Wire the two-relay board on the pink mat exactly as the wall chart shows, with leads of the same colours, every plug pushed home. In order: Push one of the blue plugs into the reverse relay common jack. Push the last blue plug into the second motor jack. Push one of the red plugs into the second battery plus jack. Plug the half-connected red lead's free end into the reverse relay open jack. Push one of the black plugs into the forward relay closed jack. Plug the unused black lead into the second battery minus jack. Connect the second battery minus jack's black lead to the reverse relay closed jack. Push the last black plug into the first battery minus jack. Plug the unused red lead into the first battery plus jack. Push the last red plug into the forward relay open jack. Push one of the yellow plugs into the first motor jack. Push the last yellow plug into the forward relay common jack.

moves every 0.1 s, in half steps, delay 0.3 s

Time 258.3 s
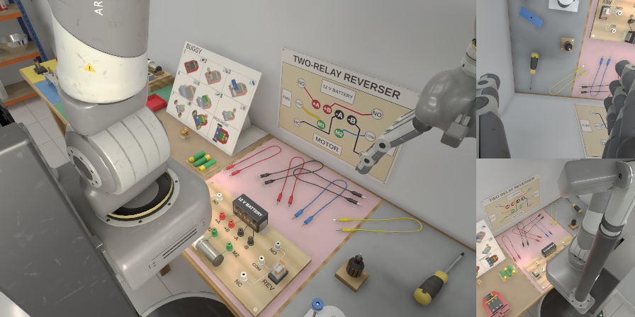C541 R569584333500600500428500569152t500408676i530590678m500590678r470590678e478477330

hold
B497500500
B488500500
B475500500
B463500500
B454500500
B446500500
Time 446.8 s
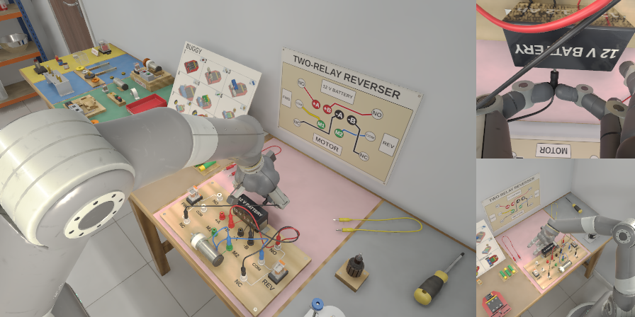C541 R514661395526594523432501573002t500484658i530594676m500509660r470595676e457548302

R498484493
R495480490
R493478489498500506500
R490478486495500509500
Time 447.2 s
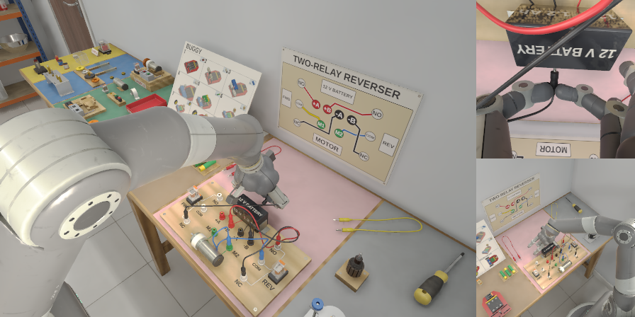C541 R514660394526594523432501573002t500484658i530594676m500509660r470595676e455547301

R488482486492500512500
R486482485489500513500
R484486484488500513500
R486488485490500512500
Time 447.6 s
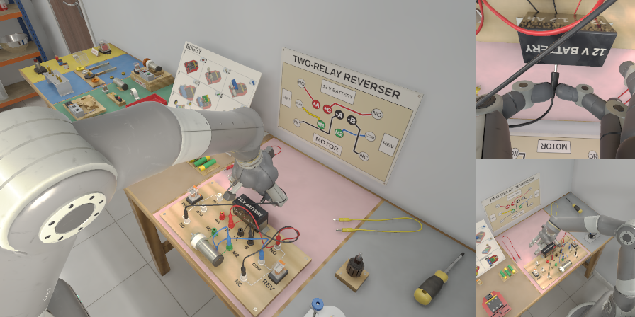C541 R511655391522596520432500573003t500484658i530594676m500510661r470595676e454546299

R487492489493500508500
R492494493494500505500
R497496497497500503500
hold
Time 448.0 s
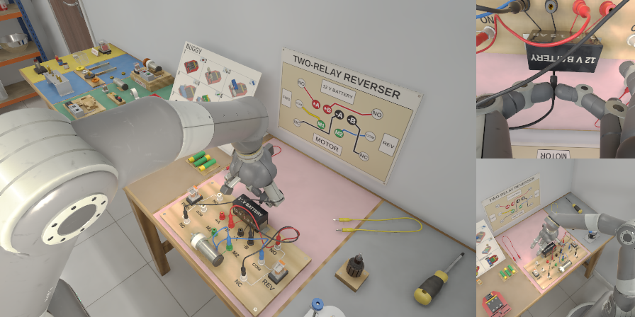C541 R508652388514598513432500573002t500484658i530594676m500509661r470595676e454546299

hold
R498500499
Rt500507496i500502500m500489494r500501499
R501496503t500510494i500503499m500484490r500503499
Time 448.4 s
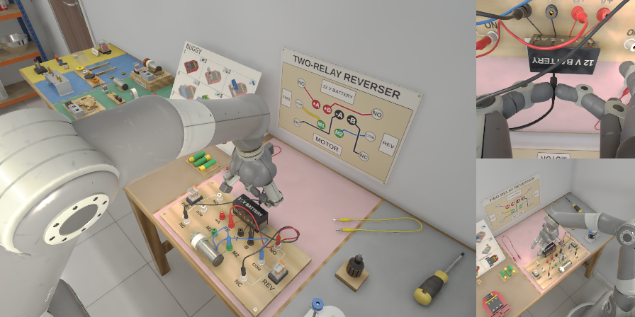C541 R508652387513598512432500573002t500484658i530594676m500509661r470595676e454546299

R503488503t500512493i500501500m500482488r500502499
R503476503m500481488r500500499
R502462501500502500500i500499501r500498501e490492493
R492450491503510497500e469480486
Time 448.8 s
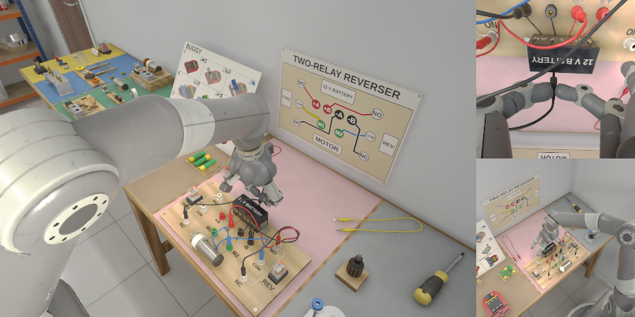C541 R508650388513598512432500573001t500484658i530596675m500509661r470597675e454546300

R481446479504520493500e441466481
R468456469508536488500e414458481
R460474460511550487500
R456490455510556482500
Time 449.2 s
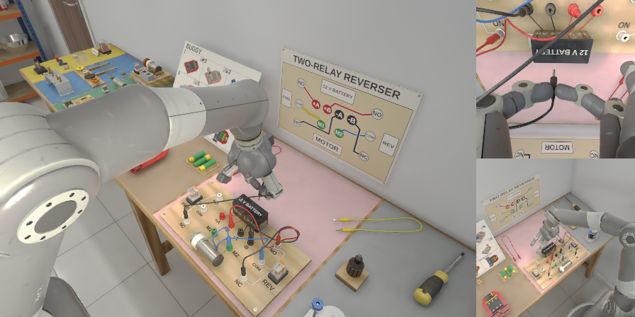C541 R506641386516598513438500579001t500484659i530596676m500509661r470595676e446542297

R451500455509560480500
R458514460506554481500
R473532473502538486500
R486550485500522492500
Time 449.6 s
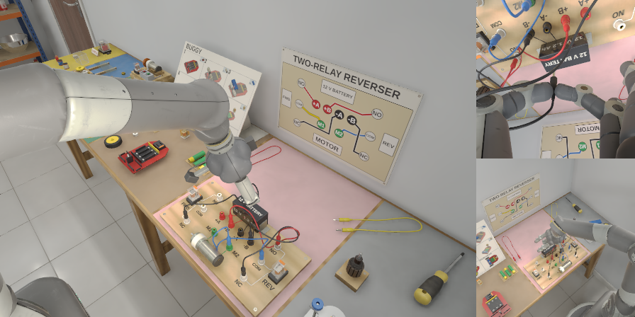C541 R497638376535593510476499597001t500484659i530596676m500509661r470595676e419533298

R495560496
R498556499
R500542500
R498526499
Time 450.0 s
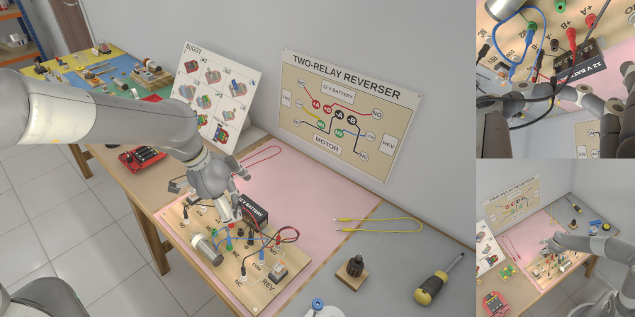C541 R493649372543590504495499600001t500484659i530596676m500509661r470595676e419533299

hold
R498502499
hold
hold
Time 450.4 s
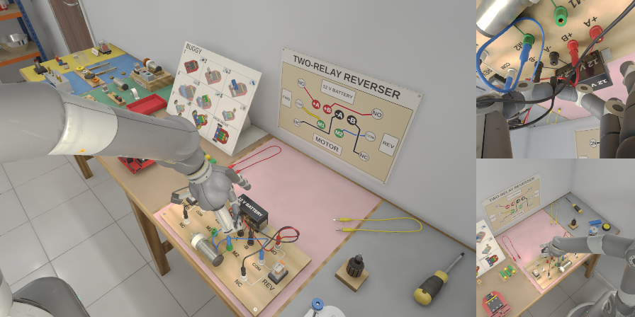C541 R493654372543590504494499600001t500484659i530596676m500509661r470595676e424534299

Rt500513493i500511494r500511494
hold
Ri500511494r500511494
Ri500511493r500511493
Ri500510493r500510493
Ri500510493r500510493
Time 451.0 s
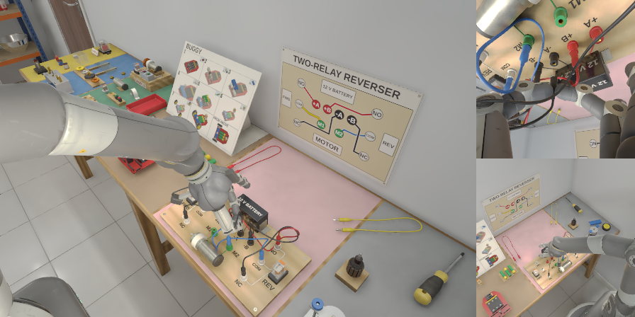C541 R493654372542590504494499600001t500485659i530605671m500509661r470604672e424534299

Ri500510492r500510492
Ri500510492r500508493
hold
hold
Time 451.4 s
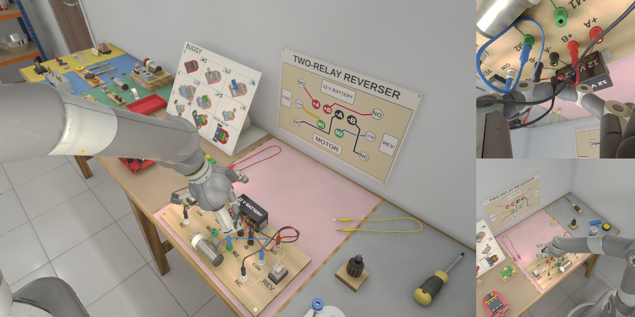C541 R493654372542591504494499600001t500485659i530619662m500509661r470618662e424534299

R500506500498500499500
R500512500
R499516502496500499500
R497520501
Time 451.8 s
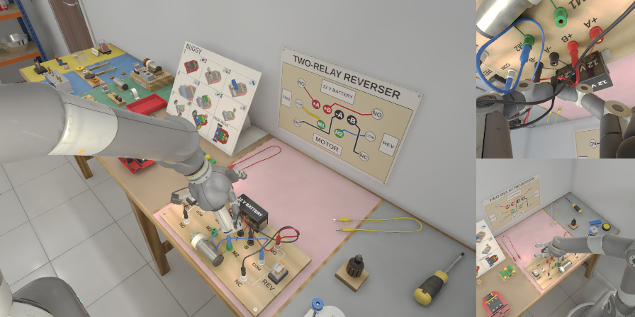C541 R493654372542590504494499600001t500485659i530626656m500509661r470623658e425534300

R497520501
R498518499
R498516499
R498514499
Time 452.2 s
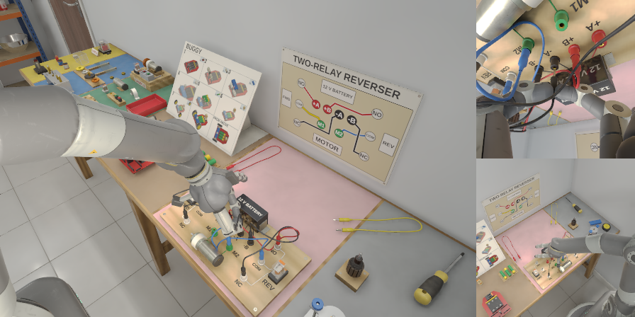C541 R493657372543590502495501600001t500485659i530626656m500509661r470623658e429535301

hold
hold
R497506501
Re511504499
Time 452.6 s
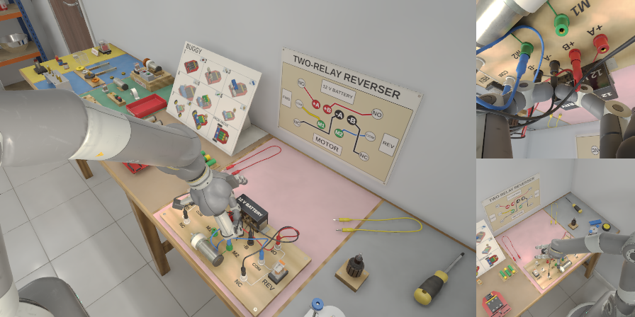C541 R493659372543590502495500600001t500485659i530626656m500509661r470623658e430536301

hold
hold
Rt500505498i500499501m500489493r500500501
Rt500495499m500510499
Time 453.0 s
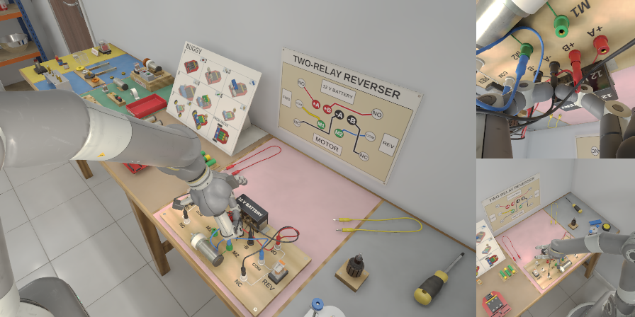C541 R493659372543590502495500600001t500485659i530626656m500509661r470623658e431536301

Rt500495498m500511498r500501500
Rt500494498m500512499r500501499
Rm500510500
Rt500498500m500507501
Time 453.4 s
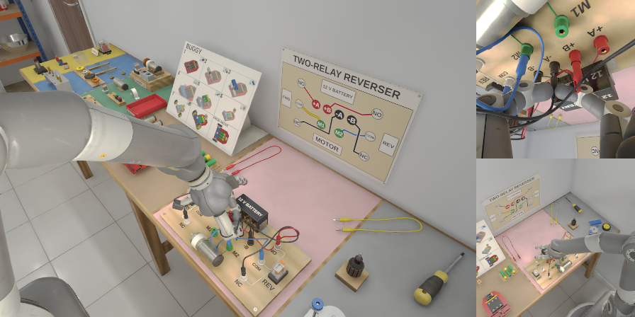C541 R493660372543590502495501600004t500483658i530625657m500511659r470624658e431536301

Rt500501501m500505502
hold
R497498501m500501502
R499498502499498502500
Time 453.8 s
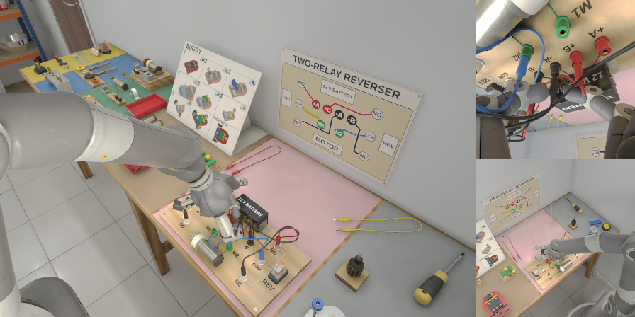C541 R493660372543590502495501600019t500479657i530625657m500521658r470624657e431536301

R499496502498498506500m500499501
R504494501498500518500m500498501
R507492498499500531500m500498500
R511490499498500541500m500497500
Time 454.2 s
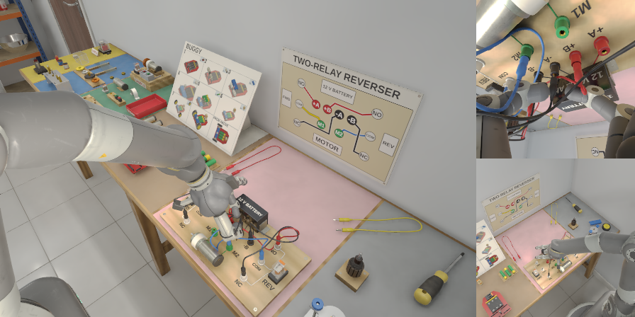C541 R493659372541591502494501600018t500480658i530625657m500522661r470624657e432536300

R511488499498500546500m500497499
R511490499500500540500
R509494499500500527500
R503498499500500515500
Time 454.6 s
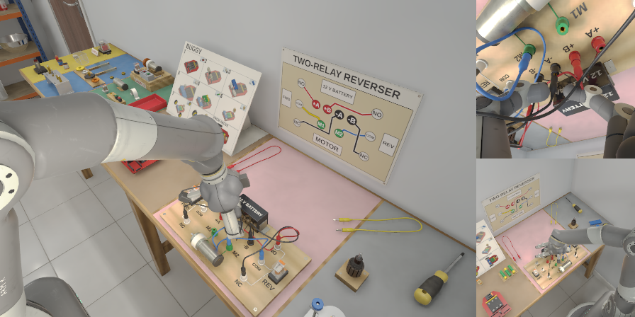C541 R494658372518598500494501600016t500480658i530625657m500519661r470624657e444541296

R502500501
hold
R500500500500502500500
hold
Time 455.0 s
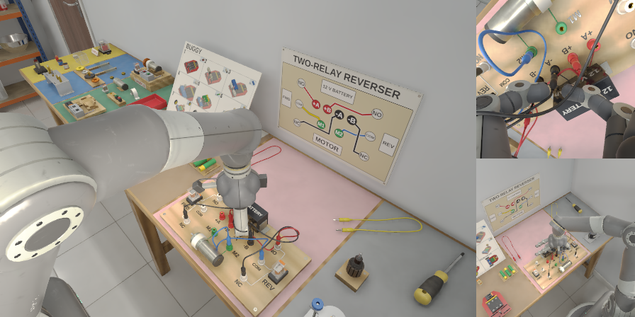C541 R495657372500600500494500600014t500480658i530625657m500518660r470624657e452544294

Rt500501500m500498500
R500498500t500504500m500495500
Rm500495500
Rt500505500m500495500
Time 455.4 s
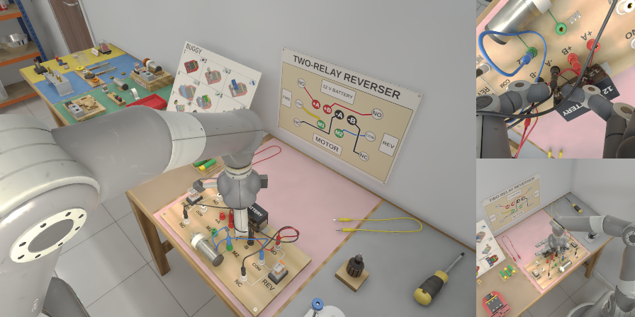C541 R495657372500600500495500600014t500480658i530625657m500517660r470624657e452544294

Rt500504500m500495500
Rt500504500m500495500
Rt500504500m500494500
Rt500504499m500499499
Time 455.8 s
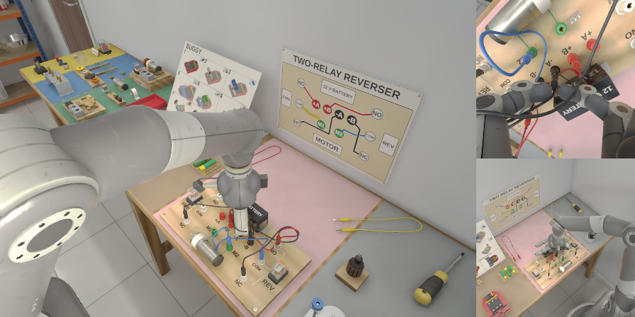C541 R495657372500600500495500600004t500484658i530625657m500512660r470624657e451544294

R500498500t500505499
Rt500503497i500499501m500493496r500499501
Ri500498502r500497503
R500500500i500497502r500496504
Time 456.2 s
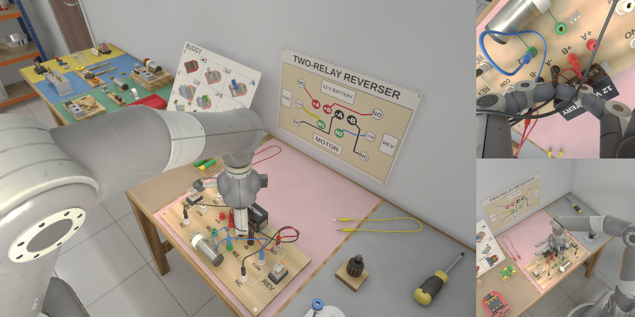C541 R495656372500600500495500600000t500488659i530625657m500511661r470624657e451544294

R500500500i500498502r500495504
R498504499t500503498i500498501
R498508499i500497503
R498514499i500499501
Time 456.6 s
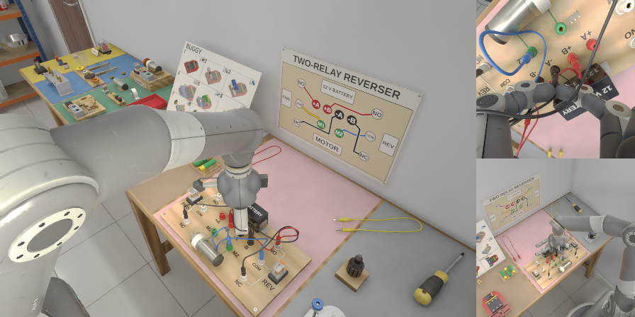C541 R495657372500600500495500600000t500487658i530622660m500509660r470622660e451544294

R498520499
R498522499r500500501
R499524497i500501499
Rt500503500m500493498r500498501
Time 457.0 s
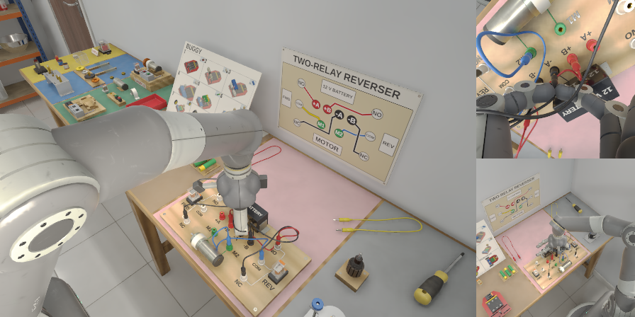C541 R495658372500600500495500600000t500487657i530619662m500509659r470618662e452545295

R501510498t500504500i500499500m500492498r500499500
R501504498t500504499i500498501m500491497r500499501
R501500498t500505499i500496503r500499501
R501500498i500496503m500490496r500497502e506502495
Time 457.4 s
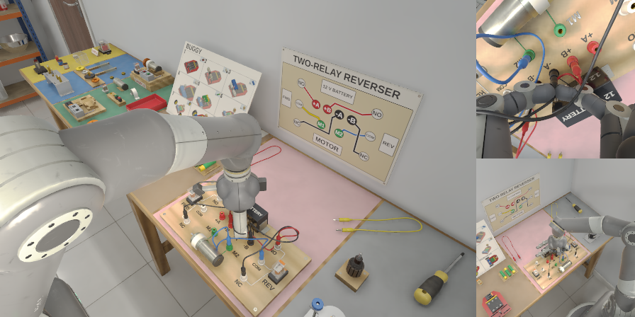C541 R494659372500600500495500600000t500487656i530620661m500509659r470617663e453545295

Rt500506498m500489495r500498501
R501502498i500497502r500498501
Rt500507497m500488494
Rm500487493r500499501
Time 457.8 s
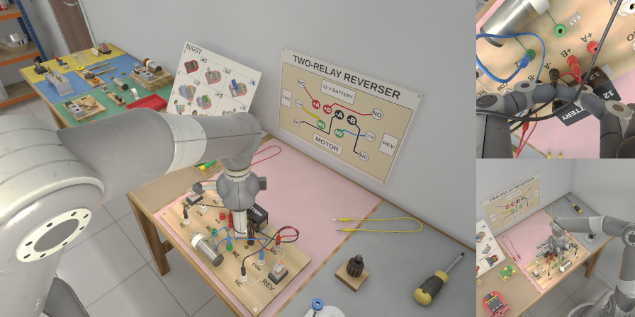C541 R494659372500600500495500600000t500487657i530616664m500509660r470615665e453545294

Ri500498501r500499501
R501502498t500508496m500486492
Ri500498501m500485491r500498501
Ri500499501m500484491r500498501
R501508498t500509495i500499501m500484490r500498501
R501514498m500483490r500499501
R501520498t500510495i500498501m500482490r500499501
R501524498499504502500i500498501m500481489
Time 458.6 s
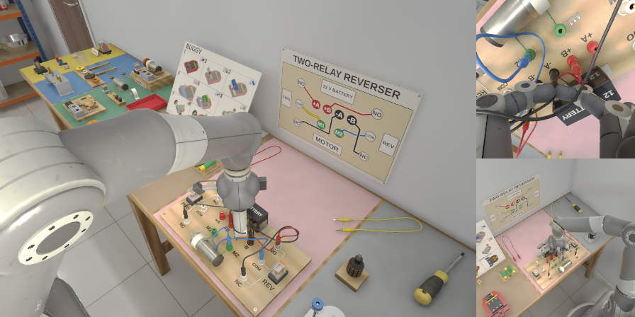C541 R494659372500600500495500600000t500487657i530612667m500509660r470611667e453545294

R501526498499508502500t500511495i500498501r500498501
R501524498497512501500i500499501m500480489
R501524498497504501500
R501524498499492502500t500512495i500499501m500479488r500499501
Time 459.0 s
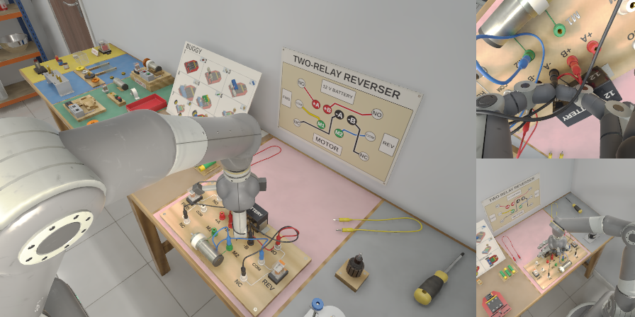C541 R494659372500600501498499600000t500487656i530609668m500509659r470610668e453545295

R501524498499484502500
R503524499499480502500t500513494i500498501m500477487r500498501
hold
R501522498499502502500
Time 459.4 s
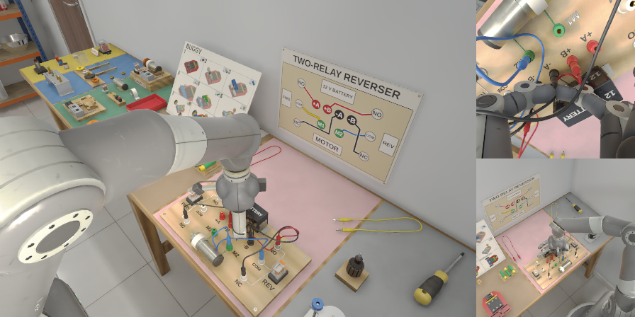C541 R494660372501600500494500600000t500487655i530609669m500509658r470609669e453545295

R501522498499510502500t500514494i500499501m500476486r500499501
R501522498497508501500
R501516498497506501500t500515493i500498502m500474485r500498501
R501510498
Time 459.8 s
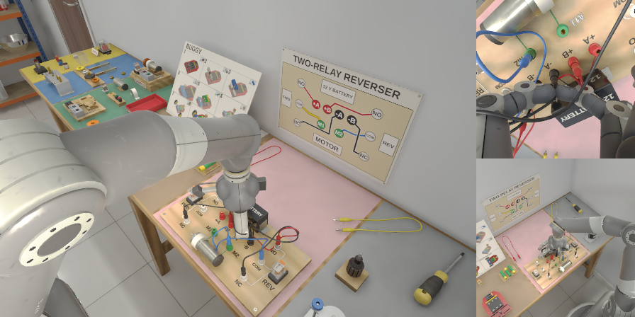C541 R494660372501600501492499600000t500487655i530607670m500509658r470607670e453545294

R501504498t500516492i500498501m500473483r500498501
R503500499
R503500499t500516490i500498501m500472480r500498501
R501500498
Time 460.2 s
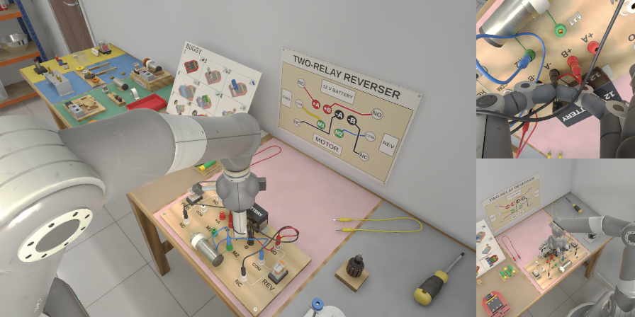C541 R494659372501600500495500600000t500488656i530605671m500509660r470605671e453545295

Rt500517489i500498501m500471478r500498501
hold
Rt500518488i500498501m500470477r500498501
Rt500514490i500503498m500475481r500502499
Rt500504496i500513492m500489492r500511494
Rt500495500i500516489m500504498r500516490
Rt500493501i500516489m500509500r500518487
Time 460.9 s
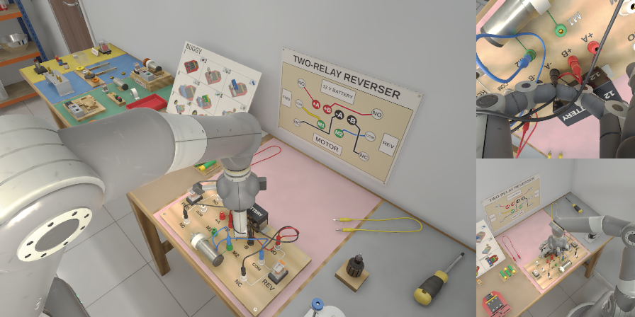C541 R494659372500600500495500600000t500488657i530602673m500509660r470602672e452545295

Rt500492502i500512491m500510501r500513490
Rt500494502
Rt500496501m500502500
hold
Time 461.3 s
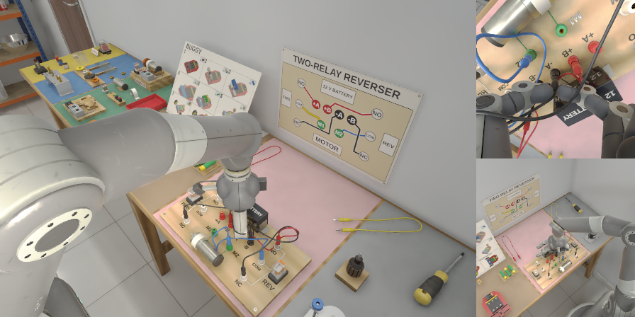C541 R495659372500600500495500600010t500482657i530622659m500516660r470622659e453545295

Rm500499500
R500498500
hold
R500498500
R502496501t500501500
R503494499
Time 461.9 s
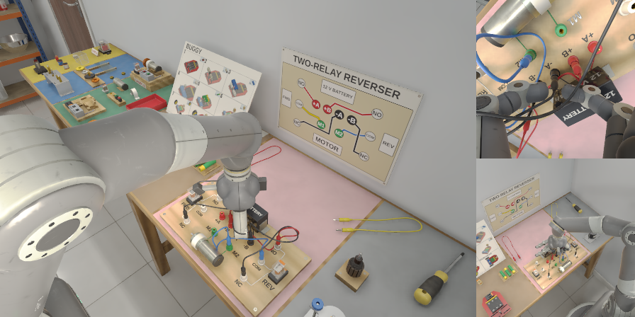C541 R494659372500600500495500600016t500479658i530624657m500518660r470625657e452545295

R503494499
R501494498t500501500
R500496500
hold
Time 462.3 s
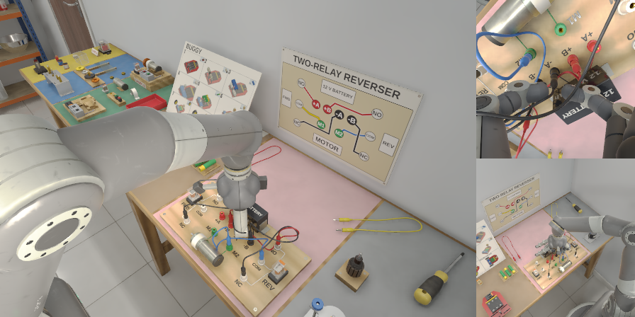C541 R495658372500600500495500600015t500479658i530624657m500518660r470625657e452545295

hold
Rt500502499m500499500
Rt500505499m500495500
R502498501
Rt500505500m500495500
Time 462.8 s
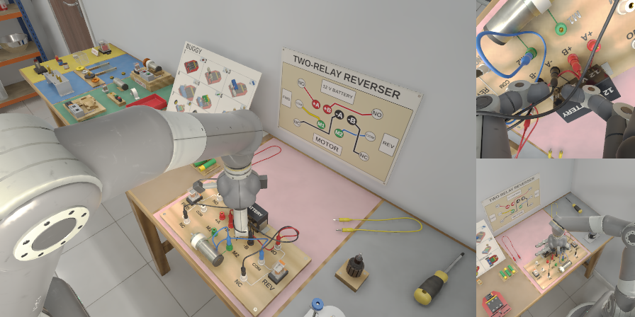C541 R495657372500600500495500600014t500480658i530624657m500517660r470625657e452544295

Rt500504500m500495500
Rt500504500m500495500
Rt500504499m500495500
R500500500t500505499m500494499
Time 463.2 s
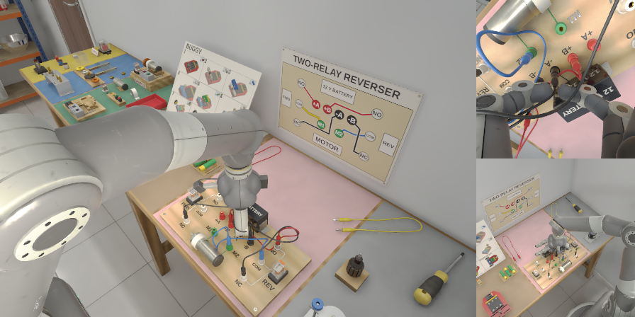C541 R495657372500600500495500600003t500485658i530624657m500512660r470625657e452544295

Rt500500499m500494499
Rt500506496i500499500m500490494r500499501
Rt500516490i500496503m500476483r500496504
Rt500524483i500493506m500466471r500492507
Rt500524482i500492506m500464469r500491507
Ri500492506r500492507
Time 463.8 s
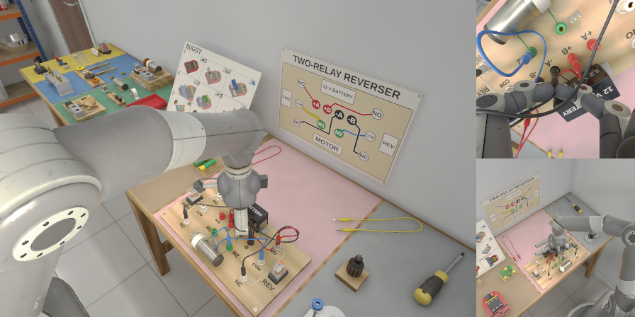C541 R495657372500600500495500600000t500486658i530623658m500508661r470624657e452544295

Ri500492506r500492506
Ri500492505r500492505
Ri500492505r500492505
Ri500492505r500494504
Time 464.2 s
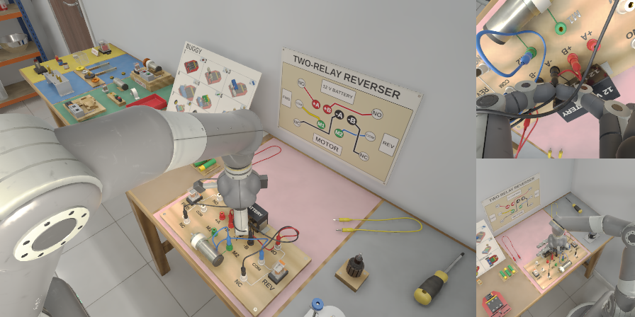C541 R495657372500600500495500600000t500488658i530613666m500509660r470613666e452544295

R500502500i500492505r500493504
R498506499i500492504r500495503
R498512499
R499520497i500496502r500498501
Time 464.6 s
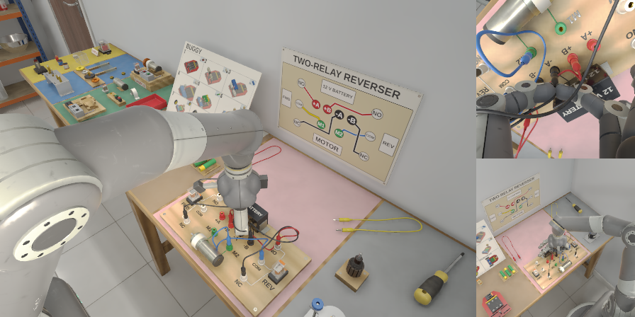C541 R495657372500600500495500600000t500488658i530603673m500509660r470604672e452544295

R499526497i500497501
R499524497499500502500i500497501
R499522497r500499500
R499516497
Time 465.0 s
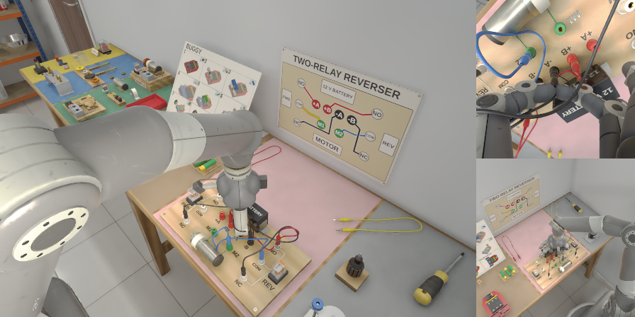C541 R495658372501600500495500600000t500488657i530597675m500509660r470601674e452544295

R499512497r500498501
R499510497r500497501
hold
hold
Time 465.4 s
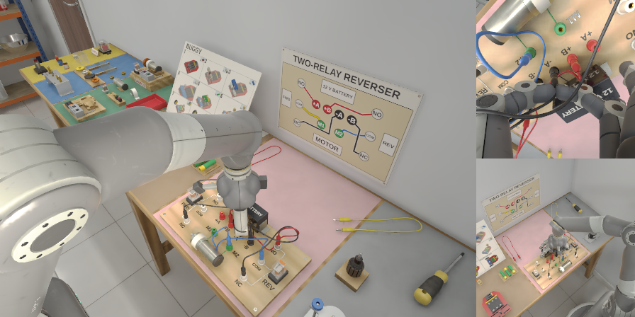C541 R495658372500600500495500600000t500487657i530594676m500509660r470599675e452544295

R499508497t500523484m500465472r500498501
R499504497t500520487i500497501m500469477r500496502
R499498497t500517489i500495502m500473481r500494503e504502495
R498494499t500514492i500493503m500478486r500493503
R500492500t500511494i500494503m500483490
R499490497t500507496i500497501m500488493r500495502
R499492497t500506497i500502499m500490495r500498501
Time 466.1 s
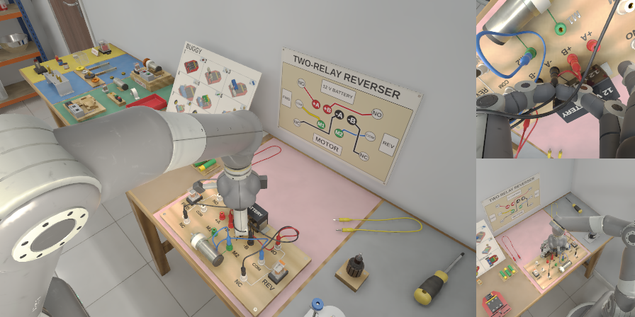C541 R495658372500600500495500600000t500487658i530591678m500508660r470594677e452545294

Rt500503498m500495497
Ri500509497r500504498
Ri500511495r500507496
Ri500510495m500495497r500505498
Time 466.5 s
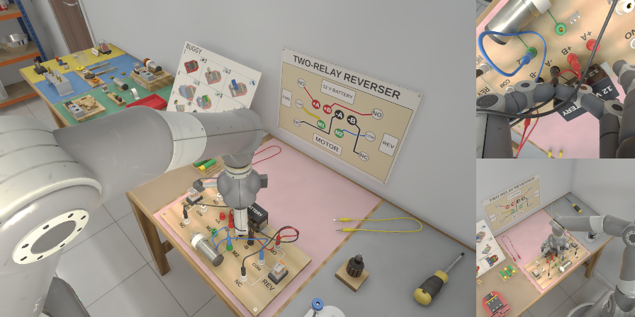C541 R495657372500600500495500600000t500487659i530588679m500508661r470593678e452544294

Rt500501498i500512494m500499497r500511494
Rt500495499i500519488m500506499r500516490
Rt500492499i500519487m500510499r500521486
Rt500493499i500516489m500510500
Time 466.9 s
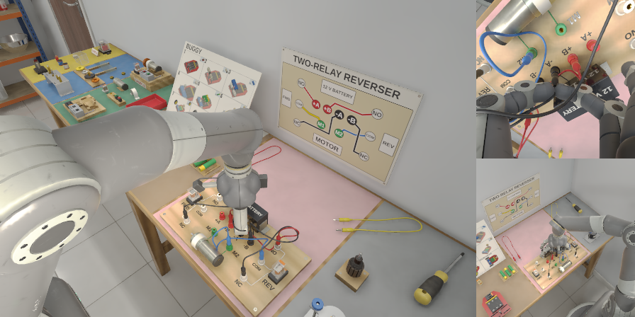C541 R495657372500600500495500600000t500486659i530602673m500509661r470600674e452544294

Rt500495498i500509493r500511492
Rt500496498i500505496m500503500r500506495
hold
hold
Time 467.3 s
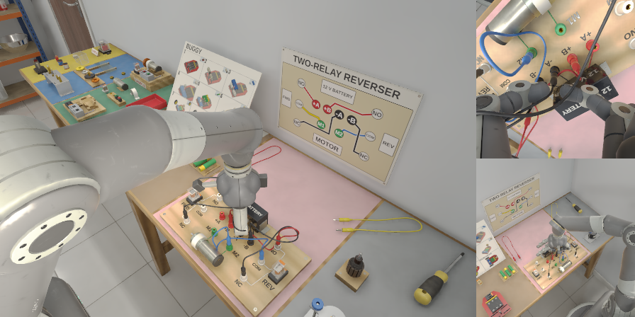C541 R495656372500600500495500600016t500479659i530621660m500518660r470620661e452544294

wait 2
R500494500t500501500
R498490499
R494486500
R490480505
